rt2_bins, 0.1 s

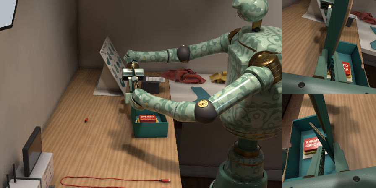R 575 -147 158, -9 81 -58, 99 11 0, 18. L 560 24 187, 8 -93 -35, -100 -9 0, 8. Base. Camera 548 1679 874, -1 -93 -37, -100 -1 4

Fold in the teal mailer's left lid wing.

0 128 120 134 128 128 128 213 128 128 128 128 128 128 254 128 128 128
